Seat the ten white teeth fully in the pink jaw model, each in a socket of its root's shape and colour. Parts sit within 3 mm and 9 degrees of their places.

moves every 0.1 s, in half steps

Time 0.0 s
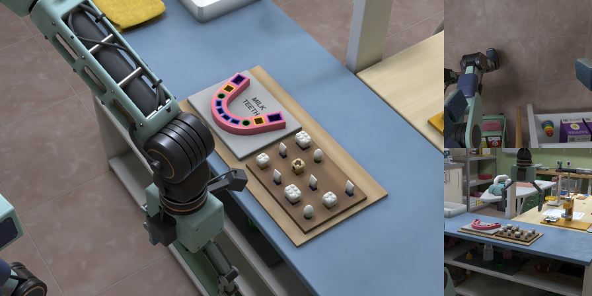C550 R485745395500600499570500429138e424632442

hold
B505499500
B518496500
B533493500
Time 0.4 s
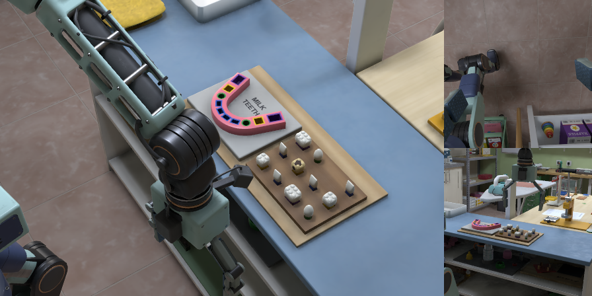C550 R489745398500600500570500429138e427632444

B543491500
B543492499
B532494499
B516497500
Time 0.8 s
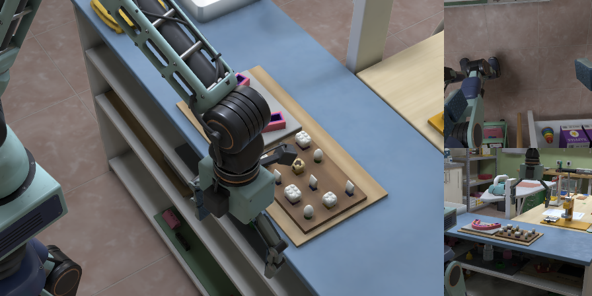C550 R503745407500600499570500428138e442632454

hold
hold
hold
hold
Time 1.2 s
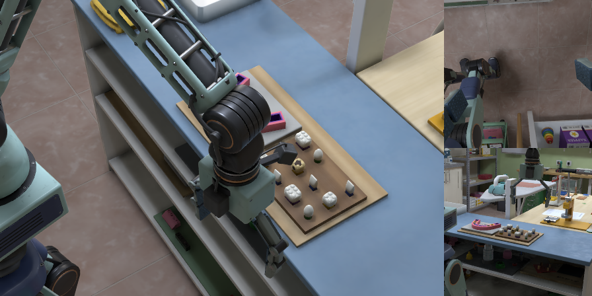C550 R503745407500600499570500429138e442632454

hold
R504500507500510500460
R507500517500520500460
R511500528500528500460
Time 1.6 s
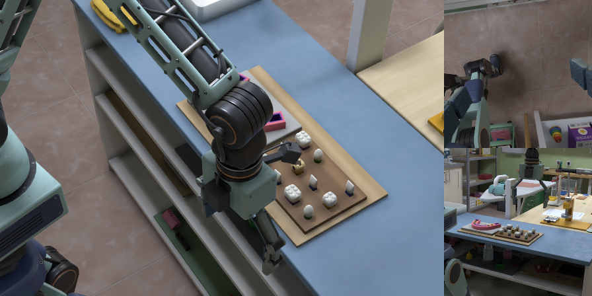C550 R504745409500600500562500422123e442632455

R515500535500536500460
R520500544500538500460
R522500550500538500460
R522500550500538500460
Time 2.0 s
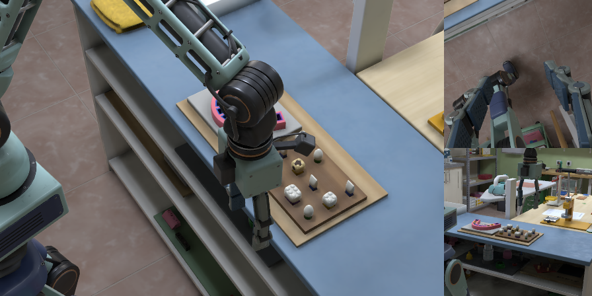C550 R508745419500600499538499407066e443633461

R522502550500538500467
R521502551501538501500
R522500550501538501500e508514536
R522500550501538499500e506514537
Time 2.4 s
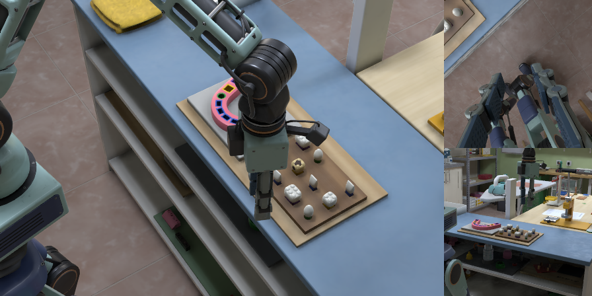C550 R513745428499600500513500401040e445636468

R521502551500538500500
R522500550500538500500
R522500550500538500500
R522500550500538500500
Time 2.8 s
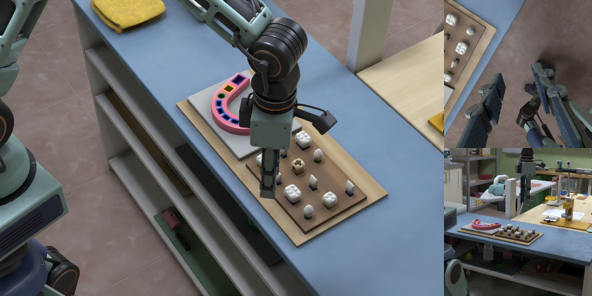C550 R518745441499600499480499402040e446639476

R522502550501538499500
R522502550501538499500
R520500549500538500500
R520500549500538500500
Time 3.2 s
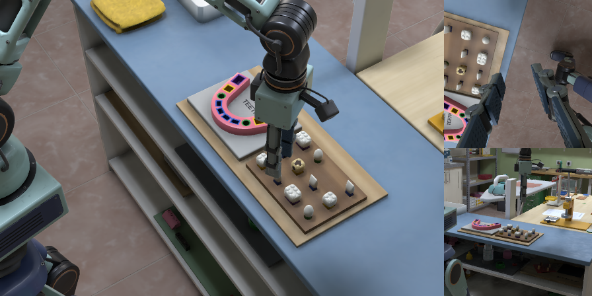C550 R522745450500600499456499410040e447643482

R524500551500538500500
R524500548500538500500e509528535
R522502550501538499500e508528533
R518502545501538499500
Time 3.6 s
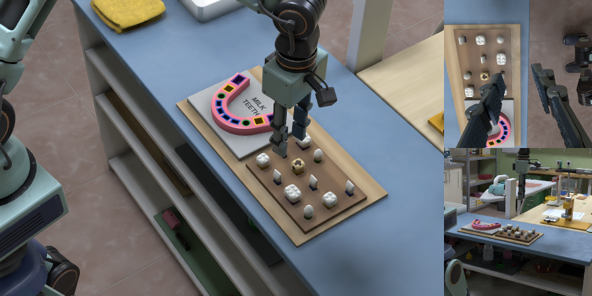C550 R528745463500600500429500429040e448649490

R515500535500538500500
R511500525500530500500
R506500516500522500500
R504500507501512499500
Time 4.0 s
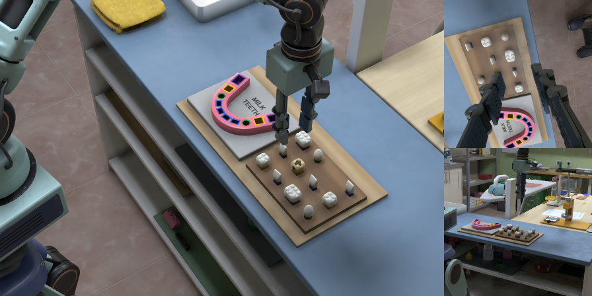C550 R530745468500600499416500445040e449652494

hold
hold
R499500499500500500500
R500502500500500500497
R501514501500500500497
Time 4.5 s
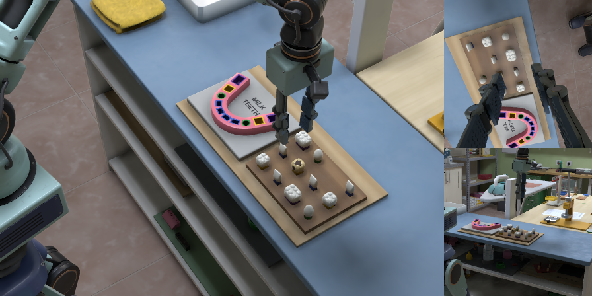C550 R530746468500600500416500446040e449652494

R503532503500500500497
R504554507
R505572512
R505588514e526542520
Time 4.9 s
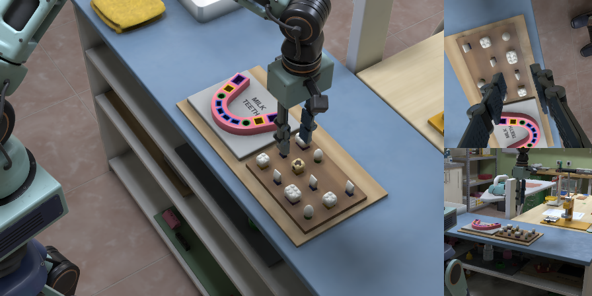C550 R531754469500600500416500446037e452656495

R506596516e530550522
R506598516500500500500
R505598514
R505586514
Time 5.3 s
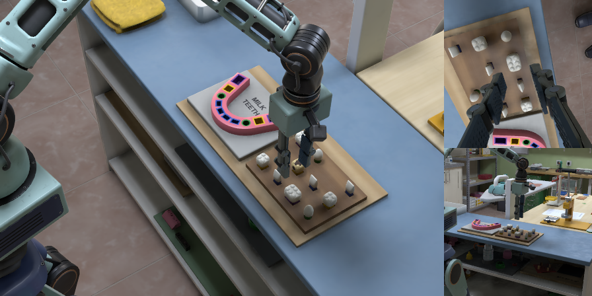C550 R532778473499600500416499446037e459667499

R505572512
R504550507
R501532504500502500500
hold
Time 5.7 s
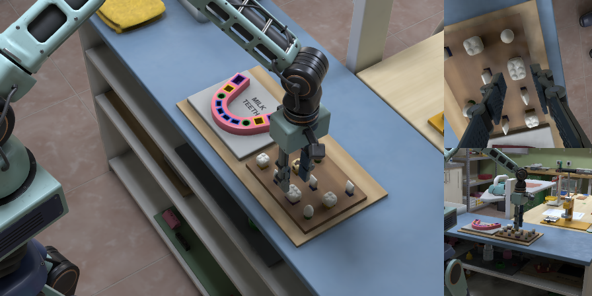C550 R533790474499600500416499446037e462674500

R500504500
hold
hold
R500518503
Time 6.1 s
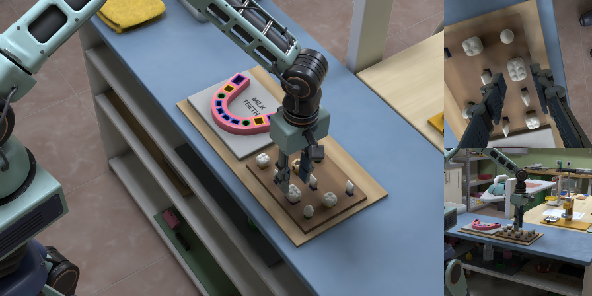C550 R533791474500600500415500447037e463674500

R500536503e507524507
R501544501
R501540501500498497500
R500528500
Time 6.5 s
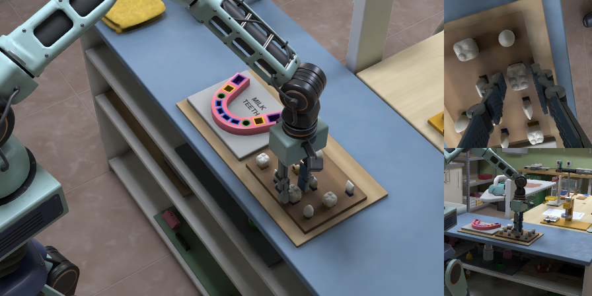C550 R533799475500600500416500446037e465679501

R499512499500500500500
R500504500
hold
hold
R500500500500500500463
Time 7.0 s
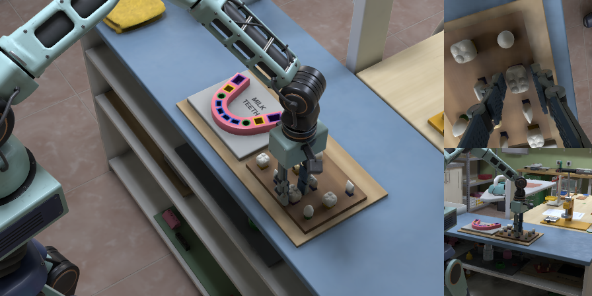C550 R533801475500600500416500446037e465680501

hold
hold
hold
hold
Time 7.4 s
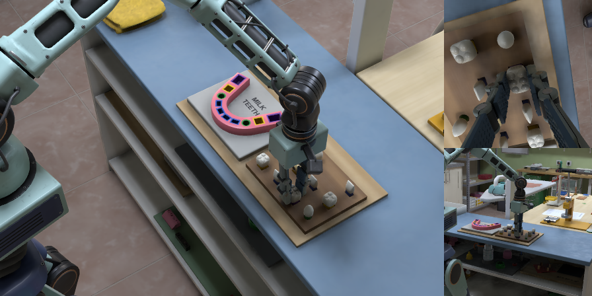C550 R533801475500600500416500446025e465680500

hold
R500496500
R500480500
R499462501
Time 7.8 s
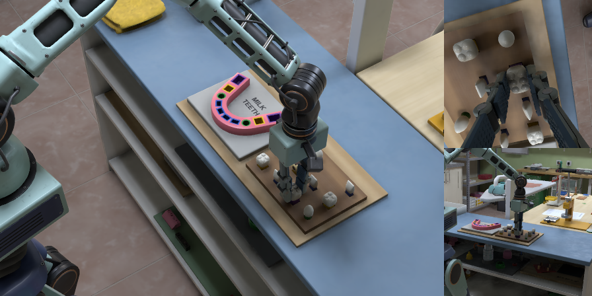C550 R533798475500600500416500446025e465679500

R498442504500494500500
R498434507500486500500
R499448520500476500500
R495474534500468500500e482486510
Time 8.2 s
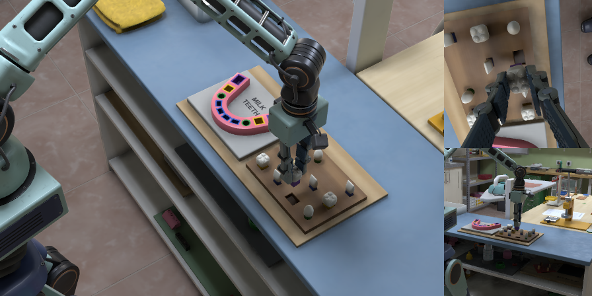C550 R532786478500600500424501435025e460671500

R493488549499464501500
R494494556500464500500
R493498562500462500500
R492500560500464500500
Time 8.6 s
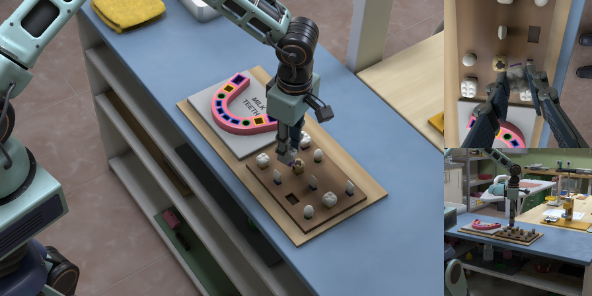C550 R531785490500600500445500417025e457670503

R492500560500464500500
R492500560501464499500
R492500560503464500500
R492498560501464501500
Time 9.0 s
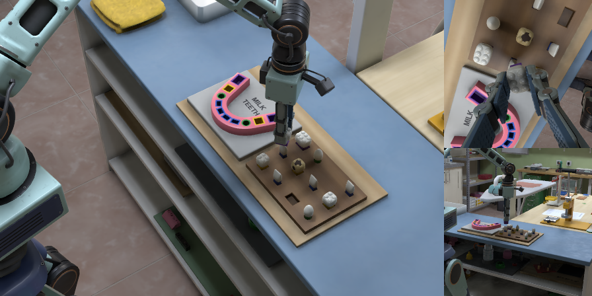C550 R529785504500600500470500405025e454670506

R492500558500464500500
R491500559500464500500e486510518
R492500560501464499500
R494500559501464499500
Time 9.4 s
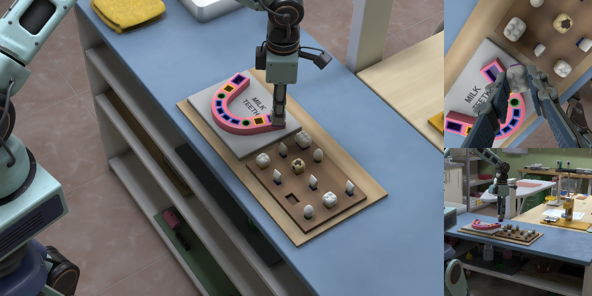C550 R527785515500600500493500400025e451672509

R494504553500464500500
R494510545500466500500
R495514531500472500500
R497510518501478499500
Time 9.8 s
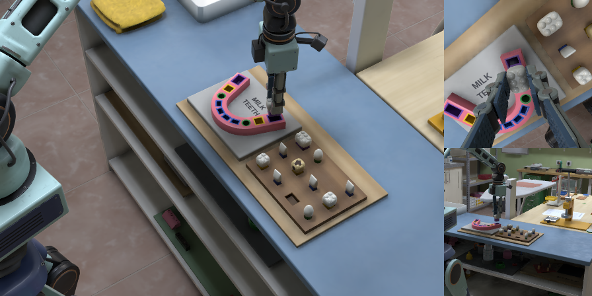C550 R526787525500600500520500402025e451674511

R499506508
R500502500500496500500
hold
R500500500
hold
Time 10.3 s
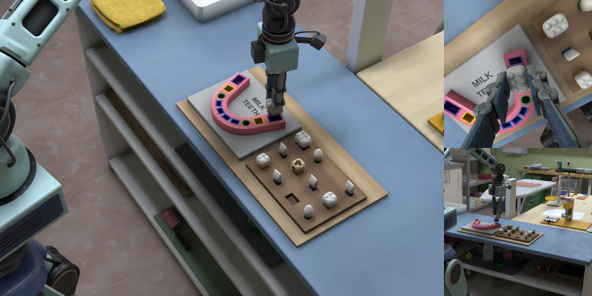C550 R526788526500600500524500403025e451674511

R503510500
R504520502500502500500
R504524502
R501522501
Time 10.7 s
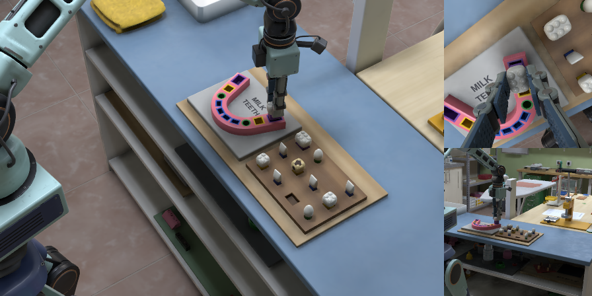C550 R527791526500600500523500403025e452677511

R500526500
R500530500
R499536499
R499534499
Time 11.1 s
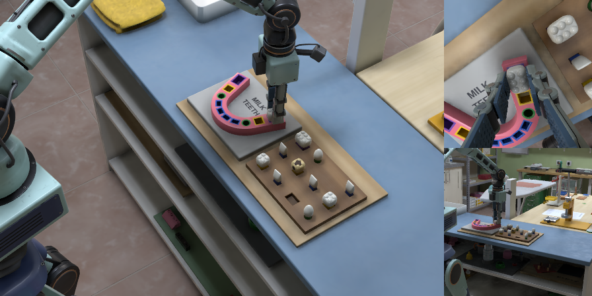C550 R527796526500600500523500403025e454680512

R499528499
hold
hold
R499516499
R499504499
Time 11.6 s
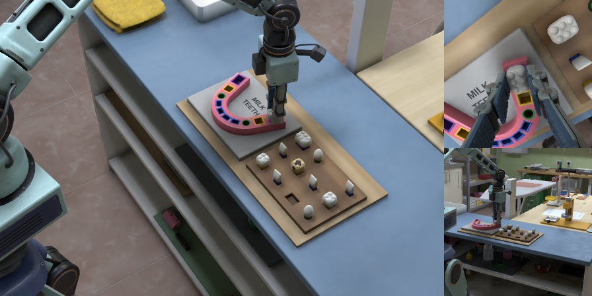C550 R527796526501600500523500403025e454680512

R499502499
R499500499501500501511
hold
hold
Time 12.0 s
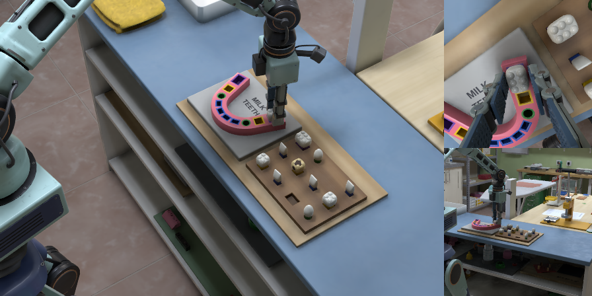C550 R527796526500600500523500403036e454679511

hold
R500496500
R500480500e491494505
R500464500e487484503
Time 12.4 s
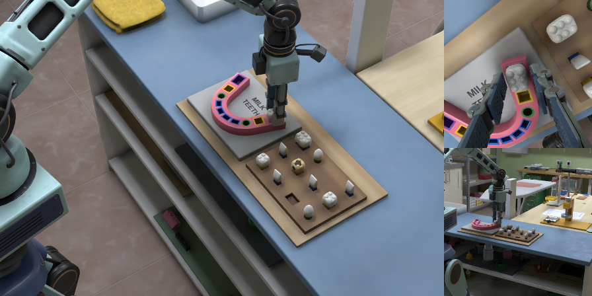C550 R527795526500600501523501403036e453678512

R502460496499496499500e492478497
R505466488499492501500
R513476470499490501500
R523488450500486500500
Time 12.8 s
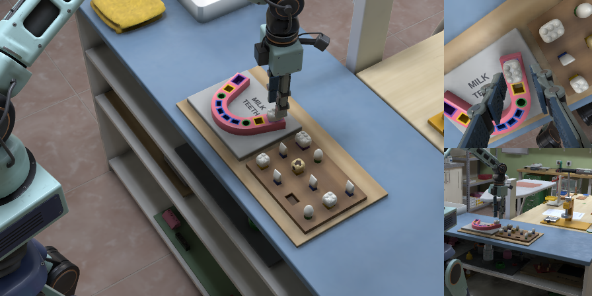C550 R528788524500600500527500404036e453674510

R531496430500484500500
R538500419500484500500
R539500412500484500500
R538500413500486500500e535500461
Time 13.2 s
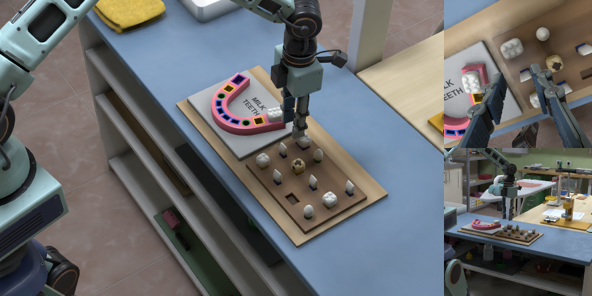C550 R536787506500600500540500408036e460672501

R537500412500486500500e535504461
R538502413500484500500
R539506412499484499500
R538510413499484499500
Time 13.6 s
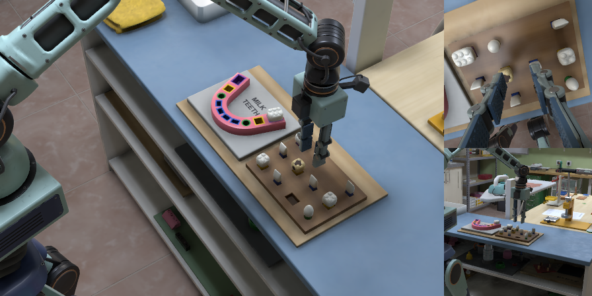C550 R544787487500600500550500413036e468673492

R535514421500484500500
R528518435500486500500
R521518455501488499500
R513514472500490497500
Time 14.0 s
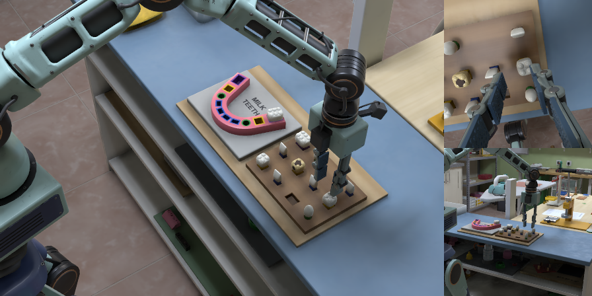C550 R550790473499600500558500419036e475677482

R505508488
hold
hold
hold
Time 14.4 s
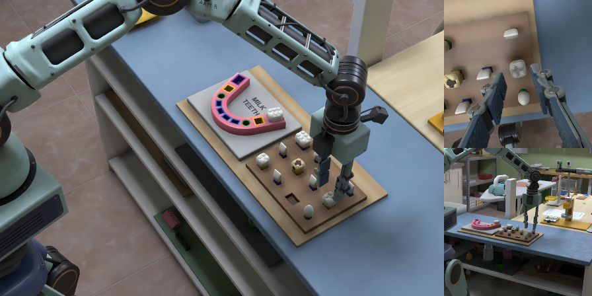C550 R551792471500600500561500421036e476677482

R501516499
R503532500
R501540501e511530506
R500536500
